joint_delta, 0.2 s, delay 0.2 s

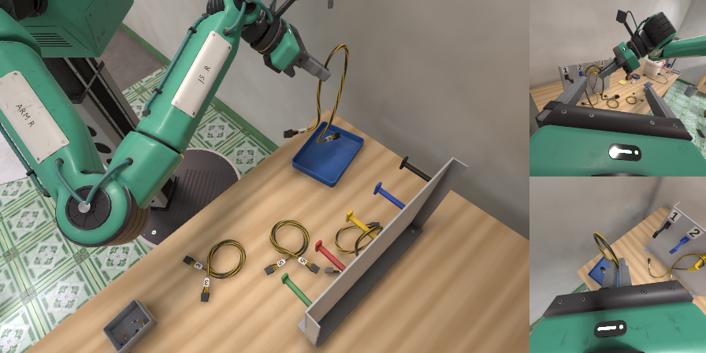R joints 59 43 -61 121 34 -82 -134, 631 -163 348, 71 11 -70, 28 -95 14, 6. L joints 37 25 -34 102 -73 55 -54, 578 -9 400, 3 -100 -7, -100 -3 -3, 110. Torso joints 782. Camera 635 -676 778, -16 52 -84, 98 14 -11

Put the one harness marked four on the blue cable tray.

R503475488533484454534495
